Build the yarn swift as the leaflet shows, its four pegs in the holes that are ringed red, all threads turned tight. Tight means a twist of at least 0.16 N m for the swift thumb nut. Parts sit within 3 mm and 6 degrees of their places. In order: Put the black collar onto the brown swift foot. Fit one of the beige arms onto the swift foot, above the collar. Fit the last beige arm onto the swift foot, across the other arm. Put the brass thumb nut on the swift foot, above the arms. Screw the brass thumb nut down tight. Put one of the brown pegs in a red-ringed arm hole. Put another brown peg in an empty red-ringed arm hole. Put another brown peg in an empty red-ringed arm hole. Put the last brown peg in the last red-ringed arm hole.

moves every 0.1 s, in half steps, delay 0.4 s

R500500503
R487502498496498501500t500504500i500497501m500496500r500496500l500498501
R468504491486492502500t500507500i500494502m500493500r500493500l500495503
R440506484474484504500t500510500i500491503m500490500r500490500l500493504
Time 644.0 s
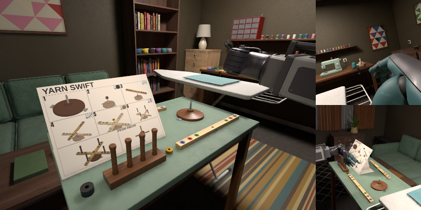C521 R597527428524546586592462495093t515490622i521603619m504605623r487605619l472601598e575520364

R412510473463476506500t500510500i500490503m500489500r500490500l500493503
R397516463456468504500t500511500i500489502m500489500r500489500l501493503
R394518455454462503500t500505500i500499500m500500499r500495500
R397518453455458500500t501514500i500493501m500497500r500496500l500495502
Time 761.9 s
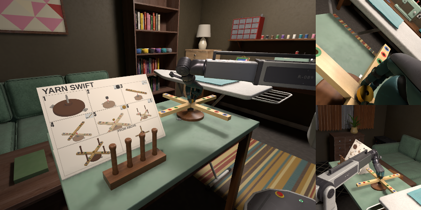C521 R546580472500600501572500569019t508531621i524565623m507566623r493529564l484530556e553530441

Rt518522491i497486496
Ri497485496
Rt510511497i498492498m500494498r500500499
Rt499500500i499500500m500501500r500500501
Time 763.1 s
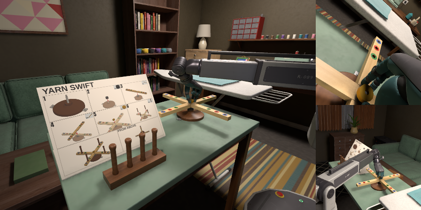C521 R546580472500600501582499557023t507530621i525568623m506568623r493529565l484530556e549530445

Rm500499500r499501506
Rr499501503
R501490501t501501500i500499500r500501503l500501502
R501472501l500501502
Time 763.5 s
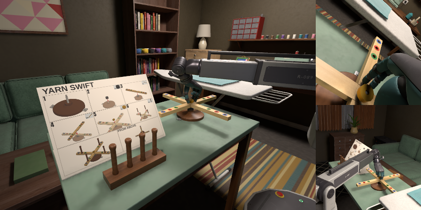C521 R545581472500600501582500557039t511521621i524575623m506576622r492529569l483530560e549530445

R499462496499494501500l500501502
R494464487497482500500r500500501l500501504
R487472474497466497500
R481478461496452496500l500500502
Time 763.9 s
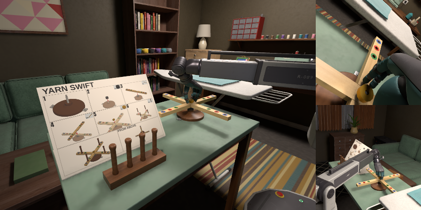C521 R545580472500600501582500557040t514520622i524575623m506575623r491531576l482531567e549529445

R476482452496444496500
R475486450496440496500
R476490449498440494500
R475492447498440494500
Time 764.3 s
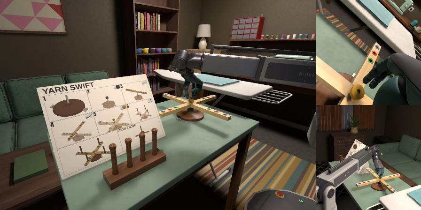C521 R544573468501600499574500567039t514521622i524575623m506575623r492531578l482532570e550523440

R473494449498440494500
R475494450498442494500
R476494449499442493500
R475494447500440494500
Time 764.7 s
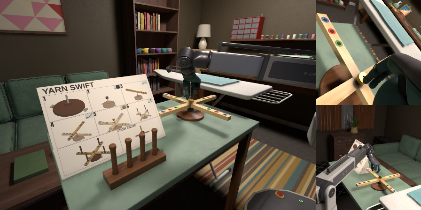C521 R539570459505600498544500590039t514521622i524575623m506575623r492531578l482532570e553520427

R475494447500440494500
R476494449500440494500
R476494449502440496500
R476494446502440496500
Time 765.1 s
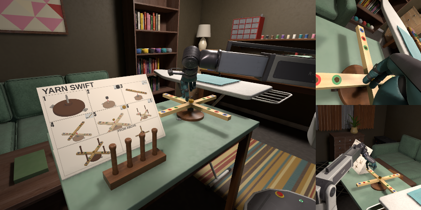C521 R533568446512599501496500600039t514521622i524575623m506575623r492531578l482532570e557519415

R476494446502440496500
R476494449503442497500
R476494449503442497500
R476494449504440496500
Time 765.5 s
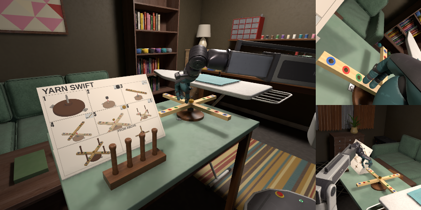C521 R528567435515598508453500588039t514521622i524575623m506575623r492531578l482532570e562519406

R476494446504440496500
R478494448504440499500
R478492448503440500500
R476492449503440500500
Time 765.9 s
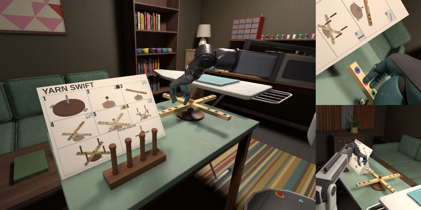C521 R522565423513598518420500560039t514521622i524575623m506575623r492531578l482532570e566518400

R476494449506442500500
R479494449506440500500
R479494449504440502500
R478494450503440503500
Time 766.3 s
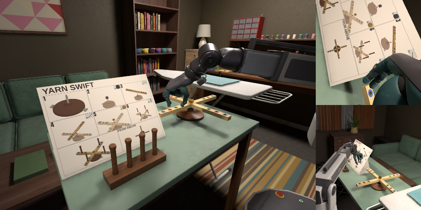C521 R517564412505596526402500520039t514521622i524575623m506575623r492531578l482532570e568517397

R478494450503440503500
R478496450503440503500
R478498450503440503500
R477500453503440503500
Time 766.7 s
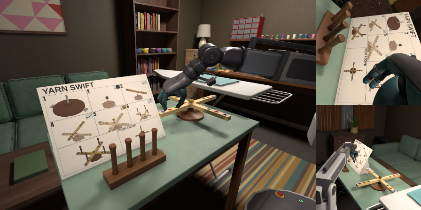C521 R512563402495595531402500481039t514521622i524575623m506575623r492531578l482532570e567516396

R477502456503440503500
R479506458501440504500
R477510459500440506500
R477514462500440506500
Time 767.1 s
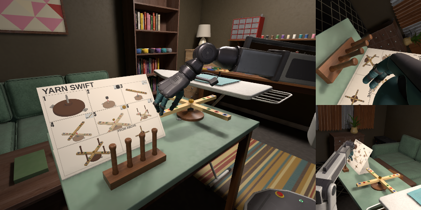C521 R506562389477593528423500437039t514521622i524575623m506575623r492531578l482532570e562516396

R481514469500448503500
R487510479500462503500
R492506488499478501500
R497504497499490501500
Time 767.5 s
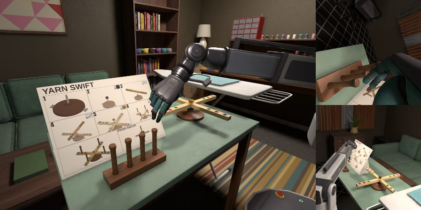C521 R501563379464592518457501410039t514521622i524575623m506575623r492531578l482532570e553517397

hold
hold
hold
R501516504t501503500i500497500m500497500
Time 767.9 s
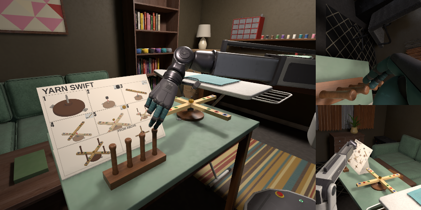C521 R498565373458590507485501401039t514521622i524575623m506575623r492531578l482532570e545519398

R502532506499500499500t501504499i500498500m500499500
R502538506t502516496i499492499m500493498r500499497l501500498
R502532506t500501500i500498500m500498500r499500500l500500501
R501520504t500505500i500497500m500497500r500500499l501500500
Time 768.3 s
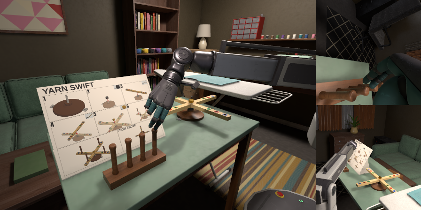C521 R498566373457590506486500401039t514521622i524575623m506575623r492531578l482532570e545520398

Rt499493502i500502500m500501501r500500501l500501501
hold
R501498501i500502500
Rt500501500m500499500
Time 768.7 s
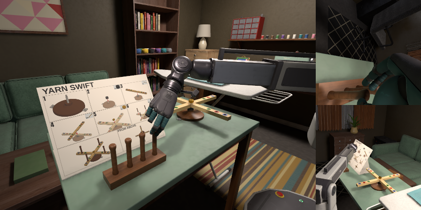C521 R498573373458591506486500401024t516531620i523569622m506570622r491531577l482532569e545526399

Rt500505500i500496500m500496500
Ri500492500m500492500
Rt500504500i500490500m500496500
Rt500504500i500497500m500496500
Ri500497499m500496500
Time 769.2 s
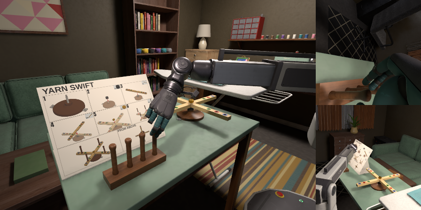C521 R498574373458591506486500401031t515524622i523571623m506571622r492531578l482533570e545527399

Rt500504500
Rt500501500i500499500m500500499r500500499
R500496503t500504498i500499500m500500499r500499497l501499498
R500482503m500499499r500499496l501499497
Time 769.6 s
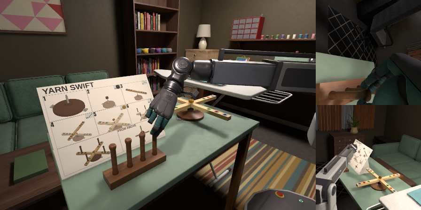C521 R498574373458591506486500401018t515530622i523562623m506564623r492531578l482533570e545527399

R501466504t500504499i500498500m500497500r500499496l501499496
R504456507t500503500r500499496l501499497
R509456513500502500500m500497499r500499496l501500497
R523460538500506500500m500497499l501500498
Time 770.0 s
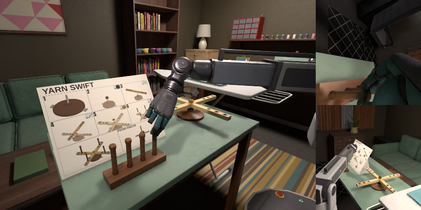C521 R498573373458591506486500401016t515532622i524562623m506564622r492531578l482532570e545526399

R540466566500508500500t500505499i500498500m500496499r500500497
R556472587500510500500
R565478600500512500500
R567484606500512500500
